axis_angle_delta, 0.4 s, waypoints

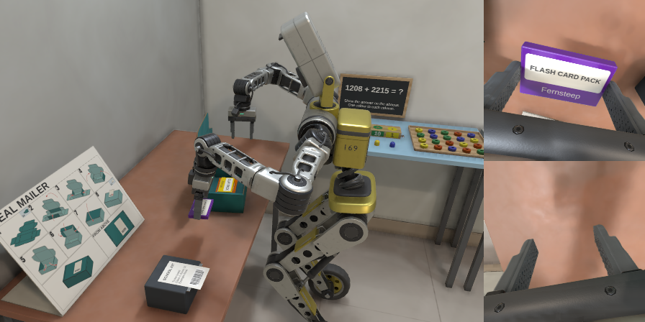R 368 -100 898, 0 0 -100, 99 17 0, 66. L 360 413 885, 14 3 -99, -15 99 1, 94. Base. Camera -21 1339 1565, 23 -85 -47, -96 -26 0

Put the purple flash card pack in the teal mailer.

right rotation: -0.66 0.31 -0.68 0.1
left position: -1.8 -13.3 0.0; rotation: -0.03 0.15 0.99 0.6; gripper: 8.8
base: 0.0 0.0 0.0
